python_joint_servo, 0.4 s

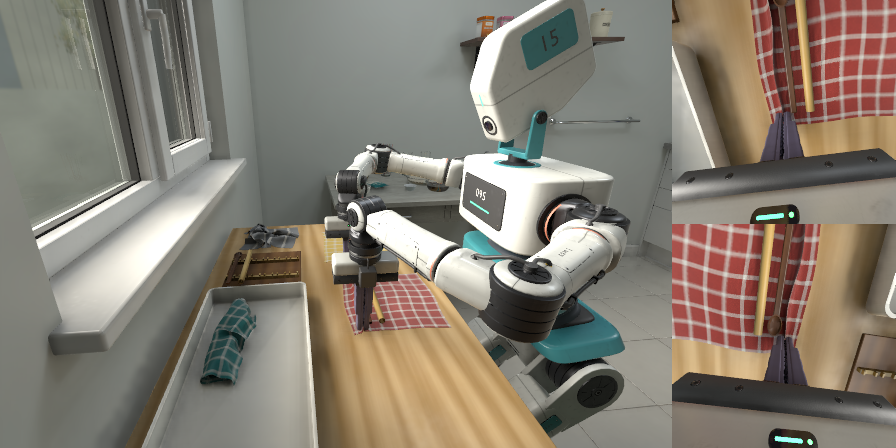R joints 99 26 -95 96 -80 83 -21, 457 -61 14, 0 9 -100, 100 2 1, 2. L joints 89 40 -82 103 -87 93 -27, 456 150 14, 1 -9 -100, -100 -1 -1, 2. Torso joints 211. Base. Camera 561 803 485, -7 -94 -34, -100 8 -1
right.servo_j([1.733, 0.448, -1.664, 1.675, -1.400, 1.451, -0.372])
right.gripper.move(0.002)
left.servo_j([1.553, 0.705, -1.434, 1.794, -1.522, 1.615, -0.467])
left.gripper.move(0.002)
torso.move(0.211)
base.move(0.000, 0.000, 0.000)

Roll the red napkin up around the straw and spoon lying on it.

right.servo_j([1.743, 0.461, -1.665, 1.717, -1.421, 1.440, -0.344])
right.gripper.move(0.003)
left.servo_j([1.557, 0.719, -1.433, 1.833, -1.537, 1.607, -0.444])
left.gripper.move(0.003)
